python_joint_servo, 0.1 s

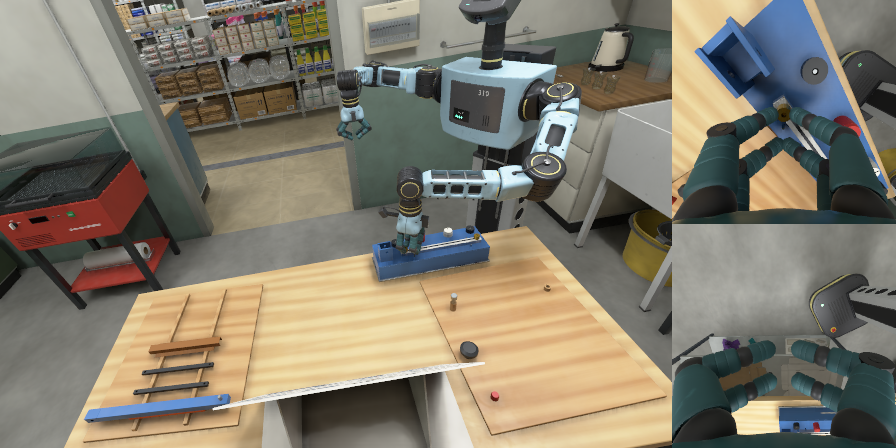R joints 95 87 -81 126 -81 101 70, 362 -340 234, 0 0 -100, -87 50 0, 13, tips 19 -15 109, 19 14 109, -19 15 109, -19 -15 109. L joints 70 27 -71 76 -109 94 -108, 548 140 94, -1 0 -100, -90 -44 0, 10, tips 19 13 130, 19 -13 130, -19 -7 128, -19 5 128. Torso joints 715. Base. Camera 1083 678 770, -39 -70 -60, -81 57 -14
right.servo_j([1.656, 1.516, -1.406, 2.194, -1.421, 1.767, 1.217])
right.gripper.move(0.013)
right.move_thumb(0.019, -0.015, 0.109)
right.move_index(0.019, 0.014, 0.109)
right.move_middle(-0.019, 0.015, 0.109)
right.move_ring(-0.019, -0.015, 0.109)
left.servo_j([1.218, 0.474, -1.246, 1.326, -1.911, 1.643, -1.893])
left.gripper.move(0.010)
left.move_thumb(0.019, 0.013, 0.130)
left.move_index(0.019, -0.013, 0.130)
left.move_middle(-0.019, -0.007, 0.128)
left.move_ring(-0.019, 0.005, 0.128)
torso.move(0.715)
base.move(0.000, 0.000, 0.000)

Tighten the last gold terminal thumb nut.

right.gripper.move(0.012)
right.move_thumb(0.019, -0.014, 0.109)
right.move_middle(-0.019, 0.014, 0.108)
right.move_ring(-0.019, -0.014, 0.108)
left.servo_j([1.240, 0.471, -1.270, 1.295, -1.887, 1.623, -2.207])
left.gripper.move(0.000)
left.move_thumb(0.019, 0.005, 0.127)
left.move_index(0.019, 0.000, 0.124)
left.move_middle(-0.019, 0.000, 0.124)
left.move_ring(-0.019, -0.002, 0.125)
